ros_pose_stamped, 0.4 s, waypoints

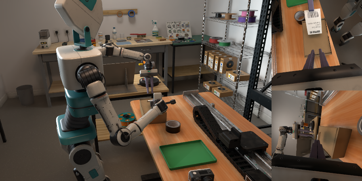R 493 -10 168, 30 90 -31, -10 -30 -95, 0. L 552 185 145, -12 -41 -91, -96 28 0, 20. Base. Camera -122 -1246 825, 33 86 -39, 93 -38 -3
right_pose: {position: {x: 0.4925, y: -0.0097, z: 0.1683}, orientation: {x: -0.799, y: 0.129, z: -0.094, w: 0.579}}
right_gripper: {position: 0.0002}
left_pose: {position: {x: 0.5516, y: 0.1850, z: 0.1451}, orientation: {x: 0.587, y: -0.780, z: 0.130, w: 0.172}}
left_gripper: {position: 0.0204}
base: {forward: 0.0000, left: 0.0000, turn_left: 0.000}

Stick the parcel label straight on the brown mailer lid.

right_pose: {position: {x: 0.5069, y: 0.0366, z: 0.1636}, orientation: {x: -0.801, y: 0.117, z: -0.086, w: 0.581}}
right_gripper: {position: 0.0000}
left_pose: {position: {x: 0.5515, y: 0.1849, z: 0.1454}, orientation: {x: 0.587, y: -0.780, z: 0.130, w: 0.173}}
